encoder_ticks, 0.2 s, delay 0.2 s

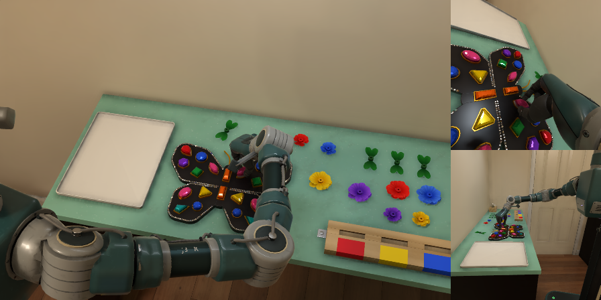R joints 60 50 -70 75 102 -53 -50, 610 -213 815, 3 2 -100, 49 87 3, 6, tips 15 30 124, 16 58 125, 7 45 62, -10 42 56, -22 42 51. Torso joints 667. Base. Camera -218 -618 1967, 57 31 -76, 44 -90 -4
2736,2622,1251,2899,3205,1447,1478,6,15,30,124,16,58,125,7,45,62,-10,42,56,-22,42,51,667,0,0,2048

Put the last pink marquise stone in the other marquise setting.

2732,2621,1251,2898,3204,1450,1475,0,16,42,121,17,47,122,7,45,62,-11,43,56,-21,41,52,667,0,0,2048
